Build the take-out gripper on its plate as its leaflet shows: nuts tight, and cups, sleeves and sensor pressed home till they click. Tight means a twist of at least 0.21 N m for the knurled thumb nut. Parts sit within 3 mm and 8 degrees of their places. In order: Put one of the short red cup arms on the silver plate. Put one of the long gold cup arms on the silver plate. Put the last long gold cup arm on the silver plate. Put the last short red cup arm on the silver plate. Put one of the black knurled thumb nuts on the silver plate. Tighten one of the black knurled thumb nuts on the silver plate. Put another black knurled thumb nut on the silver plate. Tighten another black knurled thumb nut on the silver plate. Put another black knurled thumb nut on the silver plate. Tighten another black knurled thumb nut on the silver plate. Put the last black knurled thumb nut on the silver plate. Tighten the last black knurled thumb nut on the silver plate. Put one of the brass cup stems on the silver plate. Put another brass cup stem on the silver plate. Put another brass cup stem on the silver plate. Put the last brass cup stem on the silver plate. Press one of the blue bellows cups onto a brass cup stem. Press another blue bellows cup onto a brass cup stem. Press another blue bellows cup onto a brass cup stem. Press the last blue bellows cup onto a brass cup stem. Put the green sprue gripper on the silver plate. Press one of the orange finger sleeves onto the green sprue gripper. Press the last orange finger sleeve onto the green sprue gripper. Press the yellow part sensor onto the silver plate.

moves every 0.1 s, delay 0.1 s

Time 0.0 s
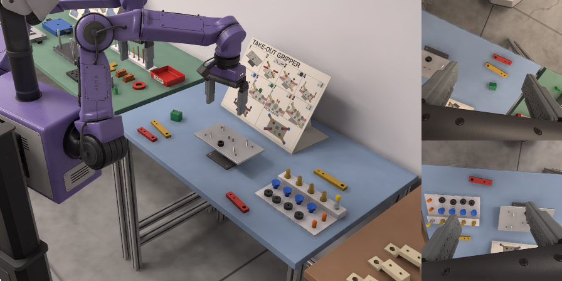C534 R510684571500600500419500558094e428622555 L442679630500600500419500558094e361639644

hold
B500500497
B499500490
B498500480
B497500470
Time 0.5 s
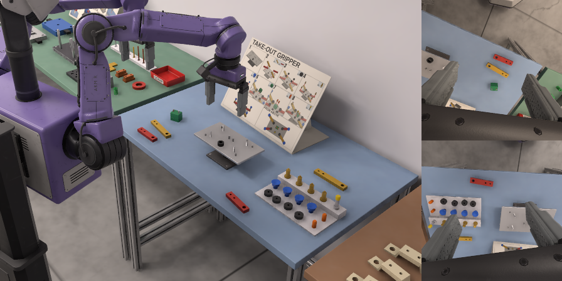C534 R511684567500600500420500561094e428622553 L444679628500600500420500561094e363639644

R500500498 B497500460
R500500498 L501500498 B496500452
R500500498 B495500444
B494500437
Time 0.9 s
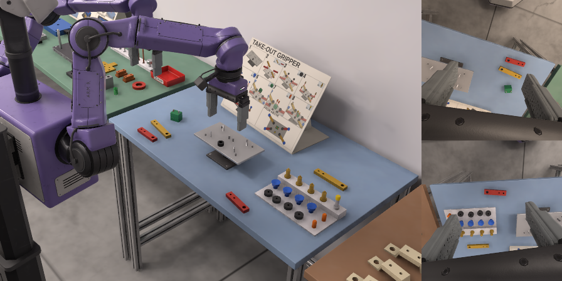C534 R510684546500600500430500571094e426622543 L453680616500600500430500571094e375639643

B494500431
B493500426
R500500499 L500499499 B493500422
B493501419
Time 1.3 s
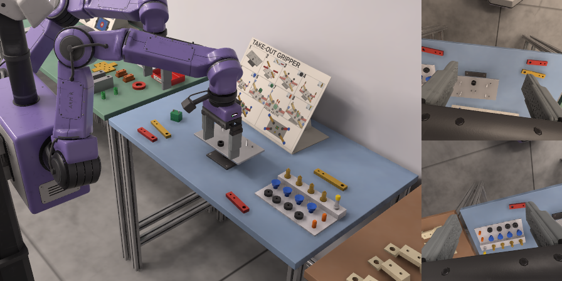C534 R503684513500600500447500585094e421622529 L463680594500600500447500585094e392639637

B493501418
B492501418
L499500500 B492501419
R499499500 B493500422
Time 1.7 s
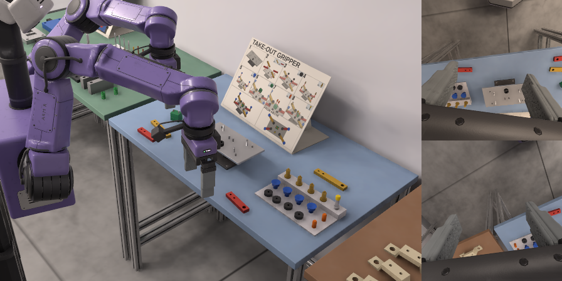C534 R488684479500600500469500595094e412622515 L468679567500600500469500595094e410639627

B493500426
B494500430
B494500436
B495500443
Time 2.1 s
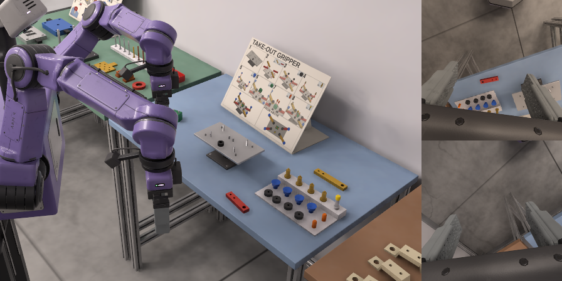C534 R468684454500600500489500599094e401622505 L467679545500600500489500599094e423639615

R500500501 B495500451
B496500459
R501500502 L500500502 B497500469
B498500479
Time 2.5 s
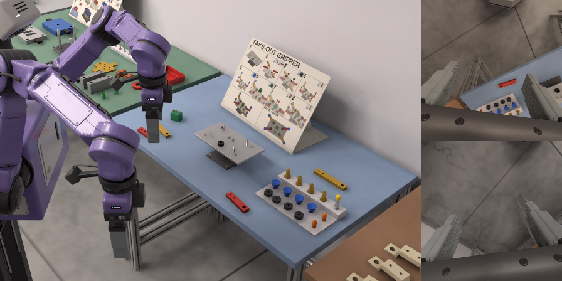C534 R453684441500600500502500600094e394622500 L464679531500600500502500600094e429639606

B499500489
R501499502 L501500502 B501500500
B506500511
B512500524
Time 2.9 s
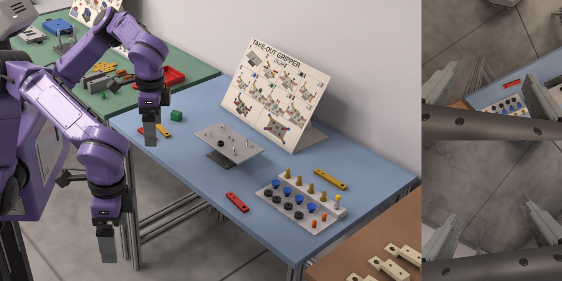C534 R453684441500600500503500600094e394622500 L464679531500600500503500600094e431639606

R503501502 B518501536
R504501502 B524501547
B530502555
R502500502 B534502564
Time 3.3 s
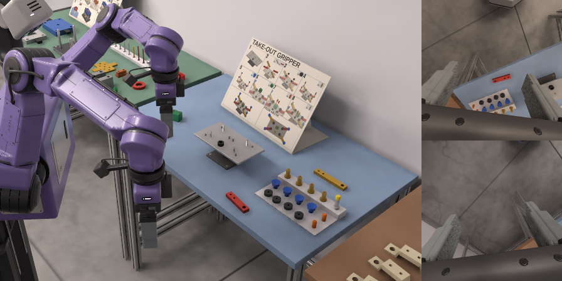C534 R476684454500600500490500599094e410622505 L475679545500600500490500599094e432639615

L501500502 B537502570
B539503574
B541503578
R500499502 L499500502 B542503578
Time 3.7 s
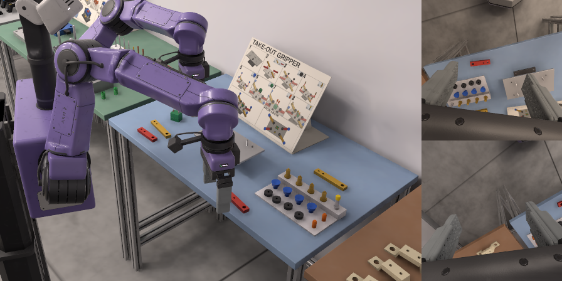C534 R511684484500600500468500595094e435622519 L490679572500600500468500595094e432639631

B541503576
B539503574
B537503569
R498499499 B534502563
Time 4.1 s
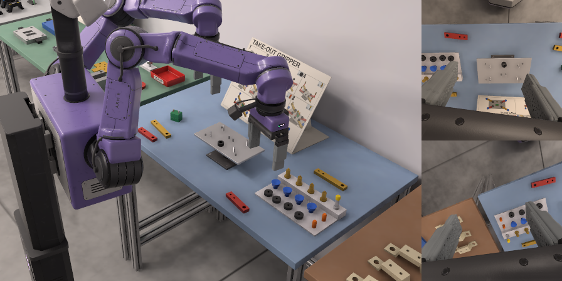C534 R538684521500600500448500585094e456622537 L498680602500600500448500585094e428639646

B530502554
B524502545
B518501534
R498499497 L499499498 B512501522
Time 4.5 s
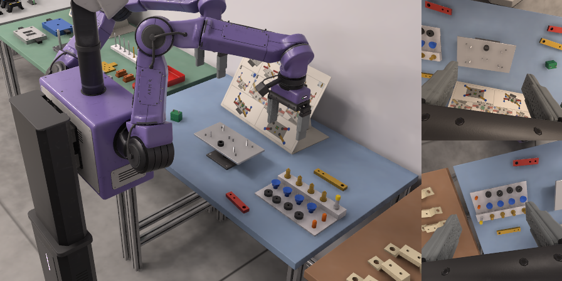C534 R551684547500600500436500577094e467622552 L500680622500600500436500577094e425639656

B506501511
R499500496 L500499496
R499500497
hold
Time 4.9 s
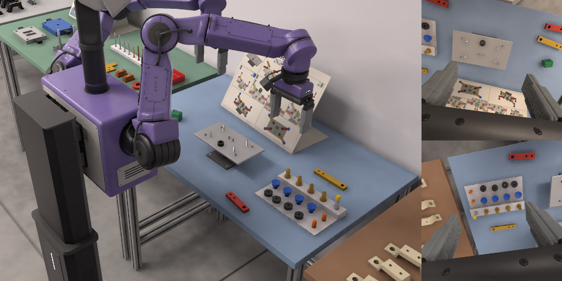C534 R552684549500600500435500576094e469622553 L500679623500600500435500576094e424639656

hold
hold
R500500501500500500460 B500500500
R499500500500501500460 L499499500
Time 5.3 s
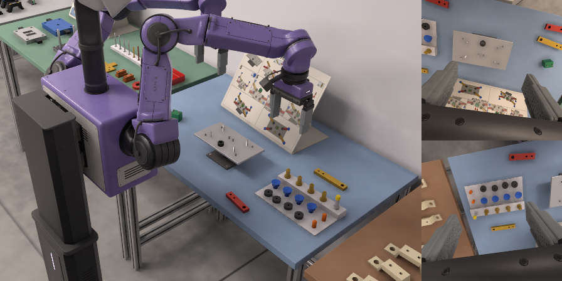C534 R552684550500600500435500576089e469622553 L500679624500600500435500576094e424639656

R497499500499505501460 L497494503500498500500
R492502502499511502482 L492490509500494500500
R485520507498523504500 L482493525500486500500
R477541511497535506500e495503509 L470501540500478500500
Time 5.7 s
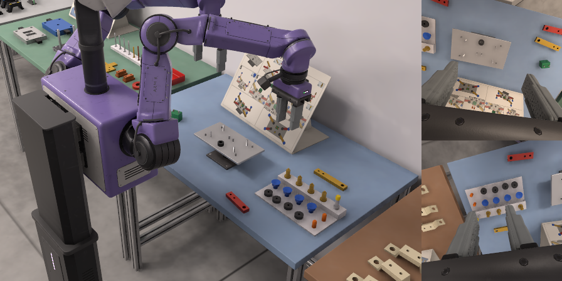C534 R550686550498600499446499584040e468623556 L498677627500600500429500571094e421638658

R472558513496542507500e499502504 L462510551500472500500
R470563514497544508500e504501502 L459516554500469500500
R470566514499544508500e508504510 L459518554500469500500
R471566514501544508500e514503507 L459519554500469501500
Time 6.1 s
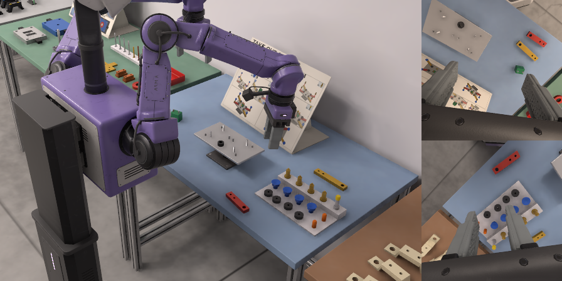C534 R539709556487599500499500600040e469624558 L484682647501600500408501540094e405641673

R472566515502544508500e518504506 L459519554500469501500
R472566516503544508500e522506507 L458519555500468501500
R473565516504544507500e526509510 L458519554500468501500
R474565515504543507500e531510508 L459520554500469501500
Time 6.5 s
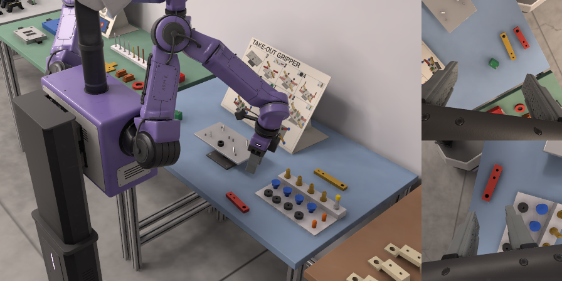C534 R529735562480597513554500584040e477626561 L469689667501600499400501500094e387647682

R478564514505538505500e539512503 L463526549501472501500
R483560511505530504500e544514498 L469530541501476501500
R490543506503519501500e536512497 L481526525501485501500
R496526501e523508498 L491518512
